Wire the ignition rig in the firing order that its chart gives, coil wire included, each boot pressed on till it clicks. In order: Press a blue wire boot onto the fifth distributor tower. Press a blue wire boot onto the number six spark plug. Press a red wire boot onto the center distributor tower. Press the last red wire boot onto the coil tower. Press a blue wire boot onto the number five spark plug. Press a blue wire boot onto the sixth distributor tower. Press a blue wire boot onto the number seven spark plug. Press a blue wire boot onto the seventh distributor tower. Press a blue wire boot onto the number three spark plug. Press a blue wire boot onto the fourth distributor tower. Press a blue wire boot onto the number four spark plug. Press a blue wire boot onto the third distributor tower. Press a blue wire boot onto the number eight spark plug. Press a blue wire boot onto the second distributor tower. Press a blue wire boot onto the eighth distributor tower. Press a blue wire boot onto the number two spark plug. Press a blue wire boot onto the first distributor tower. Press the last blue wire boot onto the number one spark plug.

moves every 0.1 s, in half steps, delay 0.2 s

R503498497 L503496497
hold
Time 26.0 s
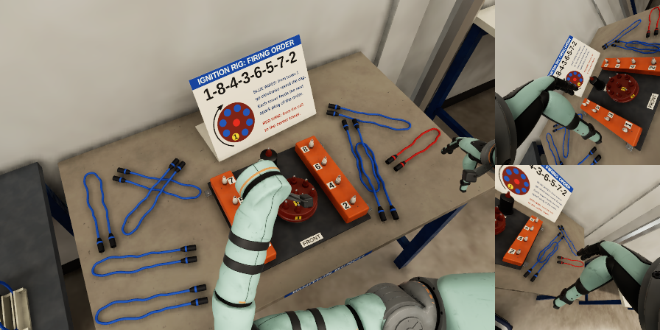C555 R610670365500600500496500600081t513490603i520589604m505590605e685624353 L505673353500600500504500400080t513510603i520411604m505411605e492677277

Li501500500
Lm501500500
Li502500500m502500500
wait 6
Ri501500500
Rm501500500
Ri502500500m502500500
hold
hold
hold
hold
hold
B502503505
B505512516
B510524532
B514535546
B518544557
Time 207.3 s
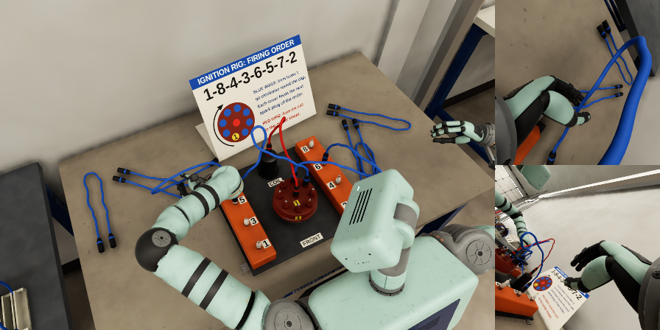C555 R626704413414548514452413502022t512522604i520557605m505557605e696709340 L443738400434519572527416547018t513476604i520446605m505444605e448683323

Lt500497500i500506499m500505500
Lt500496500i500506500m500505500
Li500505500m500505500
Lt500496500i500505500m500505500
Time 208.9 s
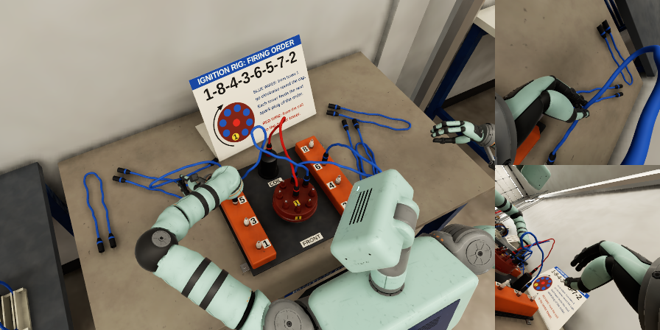C555 R626704413414548514452413502022t512522604i520557605m505557605e696709340 L443738400434519572527416547003t513472605i521457606m506456606e448683323

L496498495t501483494i497510496m499508496
L486492486t502478491i496512495m499510494
L473486473t502477491
L463480468500504497500
L461472470500510494500i498513495
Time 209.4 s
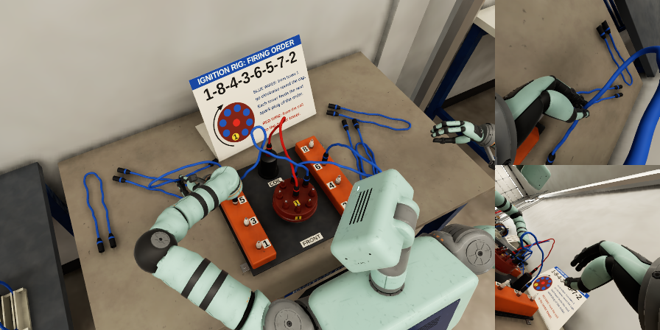C555 R626704414414548514452413502022t512522604i520557605m505557605e696709340 L441737399434519572527416547002t513472605i520456606m507457606e446683319

L473458489498520491500
L488444510498530488500
L494438521498534488500t500475490m497511494
L494436524497534490500
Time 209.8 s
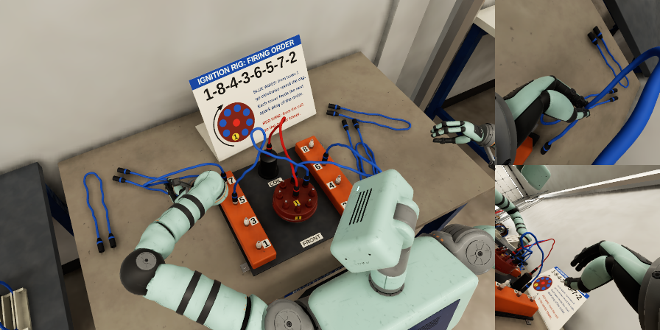C555 R626704413414548514452413502022t512522604i520557605m505557605e696709340 L434730395443523579528415545002t515472605i523458605m508456606e442680307

L491438521496536493500
L491442518498536494500
L490448513498536494500
L489452512499538496500
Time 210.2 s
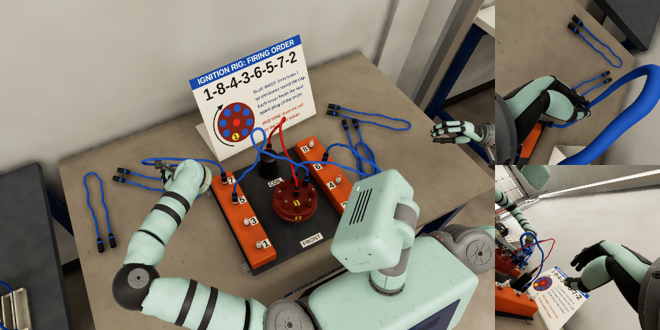C555 R626704413414548514452413502022t512522604i520557605m505557605e696709340 L434717401468529590533414539002t515472605i523458605m508457606e441678301

L489460509500538497500
L490468506499536498500
L490476503499536498500
L491484502500538500500
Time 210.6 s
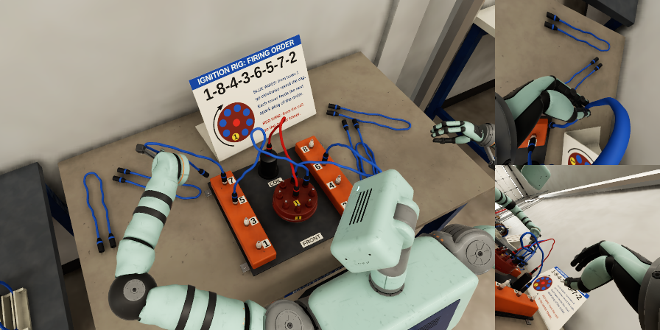C555 R626704413414548514452413502022t512522604i520557605m505557605e696709340 L432708404495531595540414530002t515472605i523459605m508456606e441678297

L493490501503538500500
L492494499503536500500
L493502498503536500500
L496510498503536500500
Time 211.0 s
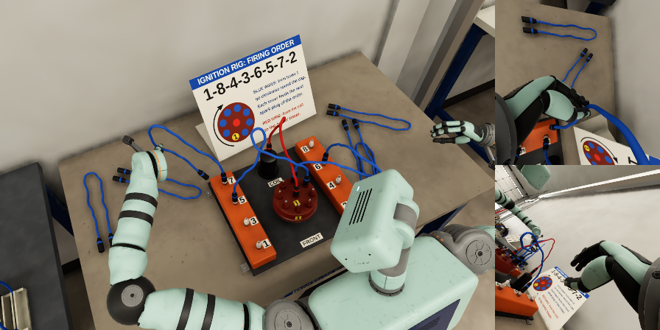C555 R626704413414548514452413502022t512522604i520557605m505557605e696709340 L431706405525531592548414516002t515472605i523458605m508456606e440680296

L497516497503536500500
L499522496504536502500e496516508
L500526494506536500500e496516511
L502530496507538499500
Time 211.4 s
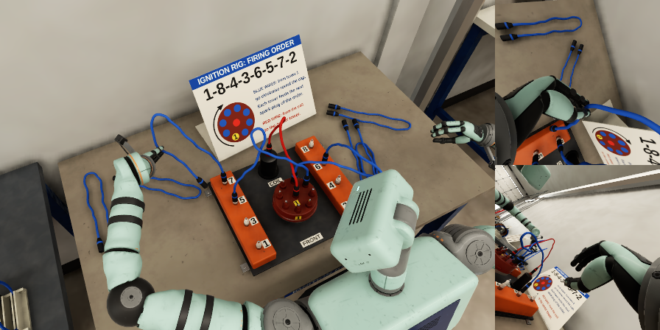C555 R626704413414548514452413502022t512522604i520557605m505557605e696709340 L432709405546530584550414503002t515472605i523458605m508456606e439683296

L505538496507538499500
L506542495507536499500
L507546496507534499500
L510550497507534499500
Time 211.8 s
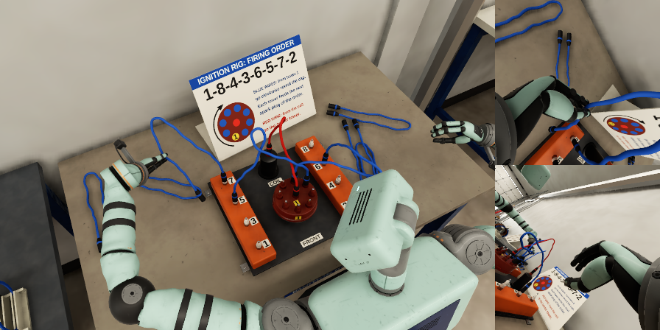C555 R626704413414548514451413502022t512522604i520557605m505557605e696709340 L433717404568526569549414485002t515472605i523458605m508457606e438689299

L512550498507536499500
L510548497509536498500
L509544498509534498500
L507538499507530496500
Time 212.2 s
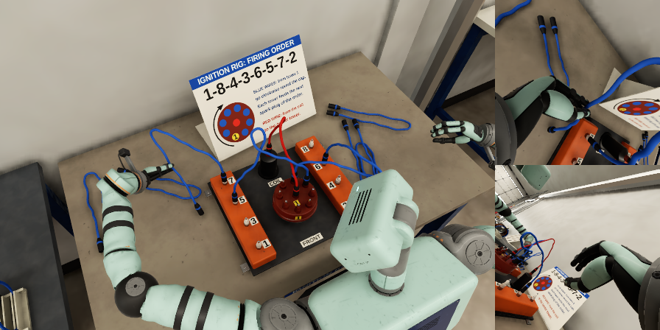C555 R626704413414548514451413502022t512522604i520557605m505557605e696709340 L435728403584522549541415468002t515472605i523458605m507457606e438697306

L504532499504518499500
L504526499
L503516497
hold
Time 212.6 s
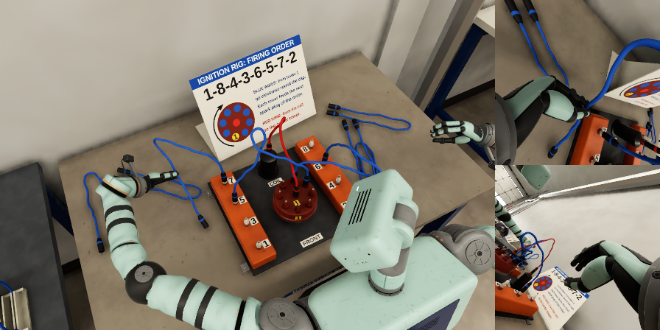C555 R626704413414548514451413502022t512522604i520557605m505557605e696709340 L437737403592519534533416458002t515472605i523458605m507457606e440703311

L500496497500500500500
hold
hold
hold
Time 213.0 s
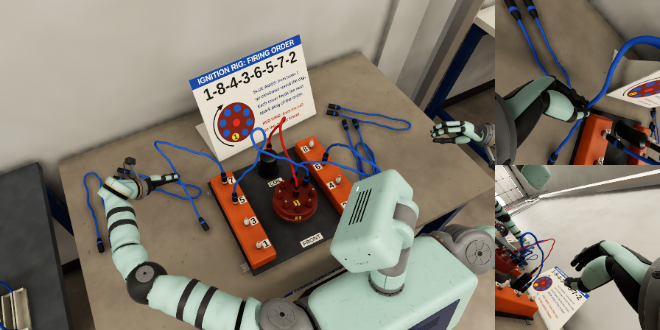C555 R626704413414548514452413502022t512522604i520557605m505557605e696709340 L437738403592519534533416458002t515472605i523458605m507457606e440703311

Lt500476491
Lt499482494i496506498m498505497
Lt498494497i497497499m498497498
Lt498501499i498491500m499491499
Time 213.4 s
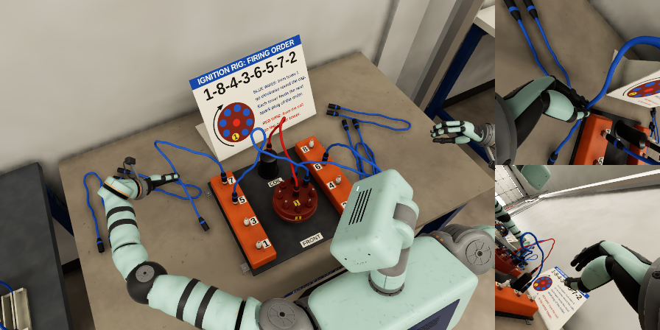C555 R626704413414548514452413502022t512522604i520557605m505557605e696709340 L437738403592519534533416458002t515472605i523458606m507457606e440703311

Lt498502499i499489500m499491500
Lt498503500i498491499m499492500
Lt499502500i499496499m499497500
Li499500500
